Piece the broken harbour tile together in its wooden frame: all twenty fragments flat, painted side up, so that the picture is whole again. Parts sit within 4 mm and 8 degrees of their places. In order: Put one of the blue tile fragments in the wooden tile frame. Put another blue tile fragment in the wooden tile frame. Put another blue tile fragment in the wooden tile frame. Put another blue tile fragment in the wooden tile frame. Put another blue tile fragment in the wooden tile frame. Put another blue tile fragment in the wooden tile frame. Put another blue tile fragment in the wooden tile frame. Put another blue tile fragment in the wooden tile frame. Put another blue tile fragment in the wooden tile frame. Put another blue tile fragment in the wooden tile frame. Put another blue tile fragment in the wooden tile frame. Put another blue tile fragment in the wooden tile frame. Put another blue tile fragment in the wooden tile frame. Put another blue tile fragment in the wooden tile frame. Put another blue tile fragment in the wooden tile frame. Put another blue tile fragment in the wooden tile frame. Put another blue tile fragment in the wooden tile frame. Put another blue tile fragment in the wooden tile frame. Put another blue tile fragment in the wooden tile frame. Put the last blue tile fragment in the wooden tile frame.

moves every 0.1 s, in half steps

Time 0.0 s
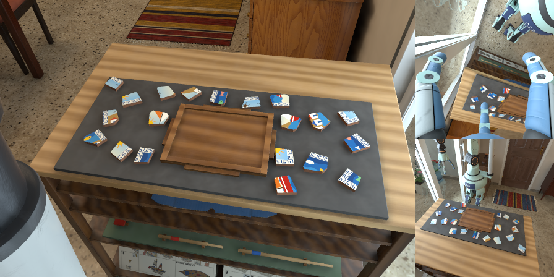C549 R582613308500600499406500534142t500418647i571541647m429541647e522508259

hold
B500501500
B501504500
B503508501
B504512502
B505516502
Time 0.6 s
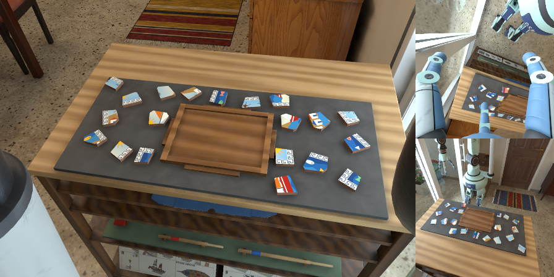C549 R579613310500600499406500533142t500418647i571541647m429541647e519508261

B506520502
B507523502
B507526503
B508529503
B509532504
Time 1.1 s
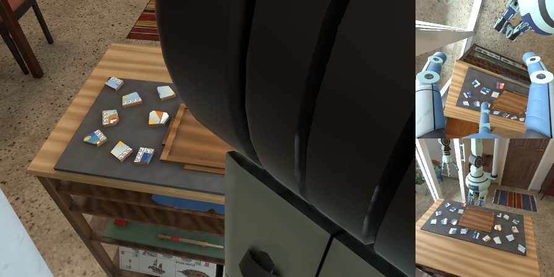C549 R568613319500600499405500533142t500418647i571541647m429541647e508508269

B510534504
B511536504
B511536504
B511537504
B511538504
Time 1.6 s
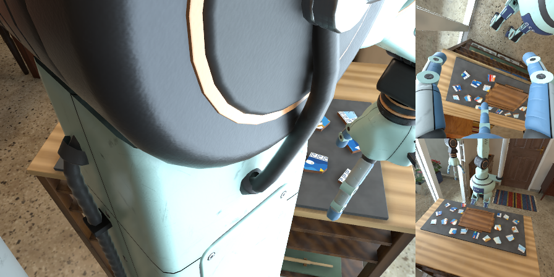C549 R550613331500600499405500531142t500418647i571541647m429541647e492508281

B511539504
B511538504
B511538504
B511536504
B510534504
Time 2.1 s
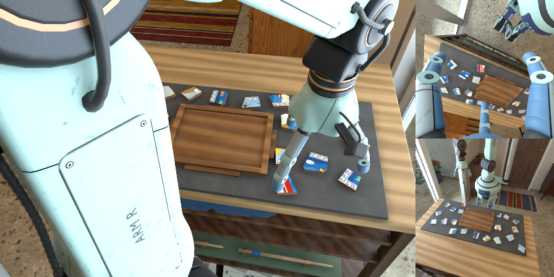C549 R532613344500600499404500530142t500418647i571541647m429541647e474508293

B509532504
B509530503
B508527503
B507524503
B506521502
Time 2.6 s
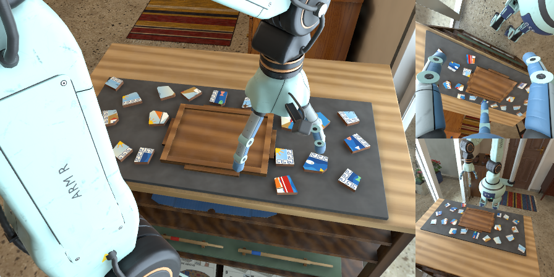C549 R517613354500600499404500528142t500418647i571541647m429541647e461508302

B505517502
B504514501
B503510501
B501505501
hold
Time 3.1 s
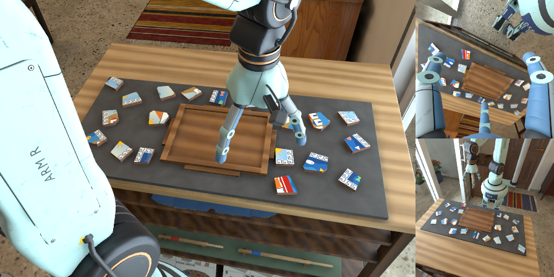C549 R511613358500600499404500528142t500418647i571541647m429541647e455508306

hold
hold
hold
hold
E487498
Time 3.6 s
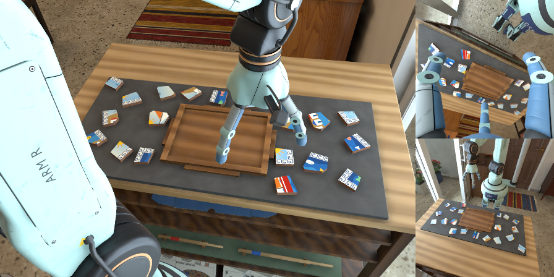C549 R512613358500600499404500528142t500418647i571541647m429541647e455508306

E460495
E426490
E396486
E379484
E379484
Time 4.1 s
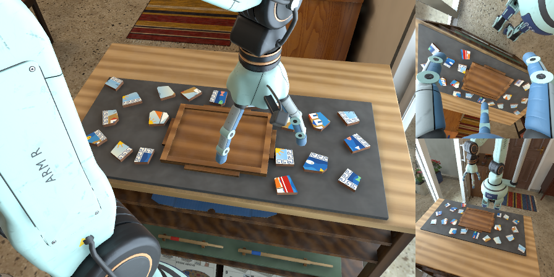C549 R512613358500600499404500528142t500418647i571541647m429541647e455508306

E397486
E429490
hold
hold
hold
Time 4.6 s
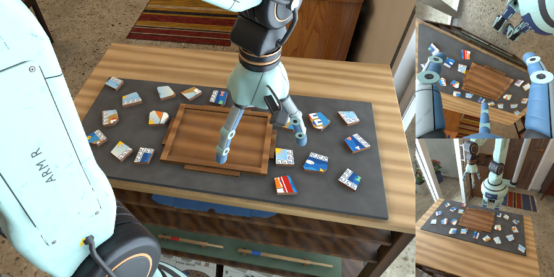C549 R512613358500600499404500528142t500418647i571541647m429541647e455508306

hold
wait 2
R501500501t500501500i499500500m501500500
R507504507t500512500i490494500m510494500
R517510514500502500500
R532516527500504500500t500510499i491495499m509495499
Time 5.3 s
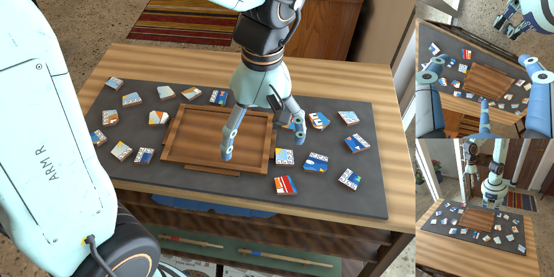C549 R513614359500600499404500528128t500428647i562536647m438536647e457508308

R544520538500506500500t500507499i491495499m509495499
R555526546500508500500t500506500i490495500m510495500
R561530552501508499500t500505500i490494500m510494500
R564532555501508499500t500506500i489494500m511494500
R564530555501508499500t500507500i490494500m510494500
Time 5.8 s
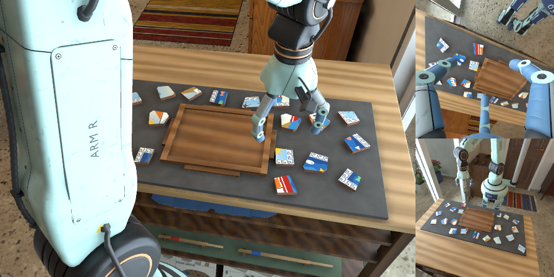C549 R528621372500600499406500535100t500438646i548528647m452528647e472512323

R564530555501508499500t500508500i490494500m510494500
R564532555501508499500t500509500i490494500m510494500
R565532553501508499500t500509500i490494500m510494500
R565532553501508499500t500509500i490494500m510494500
R564530555501508499500t500511500i496497500m504497500
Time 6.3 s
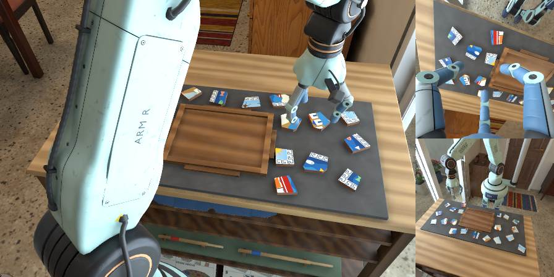C549 R545630387500600499409500542068t500452647i533519647m467519647e489522337

R564530555501508499500t500512500i496498500m504498500
R564532555501508499500t500508500i499500500m501500500
R563532553501508499500t500506499i488493497m512493497
R564530555501508499500t500504500i499499500m501499500
R564532555501508499500t500509498i490494497m510494497
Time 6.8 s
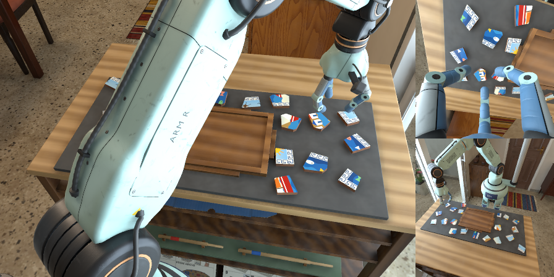C549 R562638402500600499413500548046t500465646i525514645m475514645e504538349

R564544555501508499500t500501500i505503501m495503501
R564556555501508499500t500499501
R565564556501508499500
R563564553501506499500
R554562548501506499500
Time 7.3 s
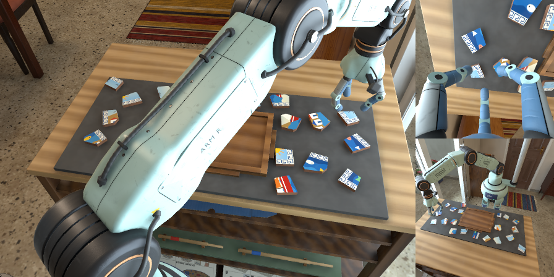C549 R579653417499600499416500555052t500466647i529517646m471517646e518565360

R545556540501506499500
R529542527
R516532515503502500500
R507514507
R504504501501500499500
